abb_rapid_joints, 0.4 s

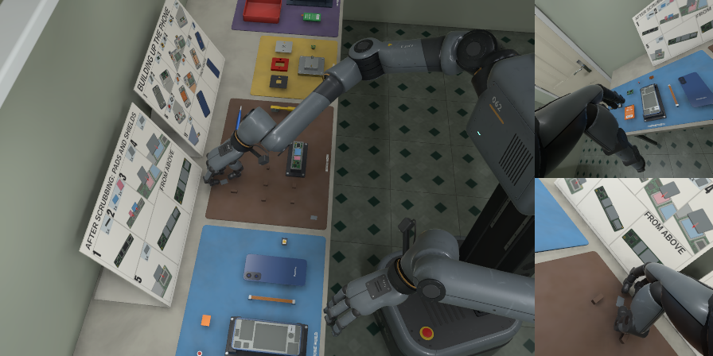R joints 45 50 -54 74 42 -48 44, 720 -301 829, 1 0 -100, 100 -5 1, 12, tips 17 27 108, 26 67 109, 6 44 74, -13 40 66. L joints 101 92 -96 109 -96 55 -136, 561 239 1066, 0 0 -100, -100 0 0, 96, tips 17 13 122, 29 -106 123, 6 -107 125, -18 -107 121. Torso joints 651. Camera 841 580 2074, -16 -56 -82, -96 28 -1
T_ROB_R: MoveAbsJ [44.9,49.9,-54.2,74.4,42.1,-47.6,43.9], vmax, fine, tool0;
T_ROB_R: g_MoveTo 12.3;
T_ROB_R: Set_thumb [17.2,26.6,108.1];
T_ROB_R: Set_index [25.8,66.7,109.1];
T_ROB_R: Set_middle [5.6,44.2,74.4];
T_ROB_R: Set_ring [-13.1,40.3,66.4];
T_ROB_L: MoveAbsJ [101.2,91.8,-95.9,109.4,-96.2,54.6,-136.3], vmax, fine, tool0;
T_ROB_L: g_MoveTo 96.0;
T_ROB_L: Set_thumb [16.9,12.6,122.0];
T_ROB_L: Set_index [29.1,-106.0,123.5];
T_ROB_L: Set_middle [5.6,-106.9,124.6];
T_ROB_L: Set_ring [-18.0,-107.0,121.0];
Set_torso [650.6];

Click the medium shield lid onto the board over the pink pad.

T_ROB_R: MoveAbsJ [44.7,49.1,-54.4,73.3,41.9,-46.8,43.6], vmax, fine, tool0;
T_ROB_R: g_MoveTo 13.3;
T_ROB_R: Set_thumb [17.3,26.4,108.1];
T_ROB_R: Set_index [25.5,66.7,109.1];
T_ROB_R: Set_middle [5.6,44.2,74.5];
T_ROB_R: Set_ring [-13.3,40.1,65.9];
T_ROB_L: MoveAbsJ [101.1,91.7,-95.9,109.4,-96.2,54.6,-136.3], vmax, fine, tool0;
